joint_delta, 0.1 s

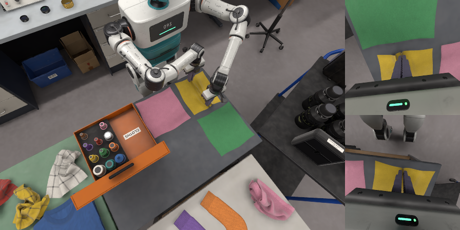R joints 88 -1 -99 102 -94 82 -71, 309 78 869, 0 0 -100, 8 100 0, 6. L joints 107 9 -127 78 -64 61 -128, 510 60 870, 0 0 -100, -8 -100 0, 2. Torso joints 363. Base. Camera 758 -439 1849, -29 26 -92, 58 81 5

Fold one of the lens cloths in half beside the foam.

R510502512505512509501495 L510504507502505512498499 B500500500
